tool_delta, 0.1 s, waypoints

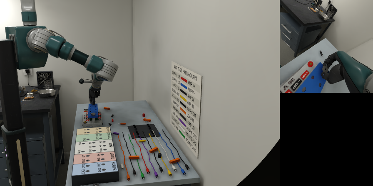R -320 538 1793, 0 100 -1, -38 1 92, 17, tips 15 31 124, 24 64 125, 7 63 125, -10 41 57, -22 41 51. Base. Camera 627, 0 26 97, 100 1 0

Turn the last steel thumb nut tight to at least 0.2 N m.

R500500500499500544486t503518494i498489496m500490496r500500500l500500500 B500501500
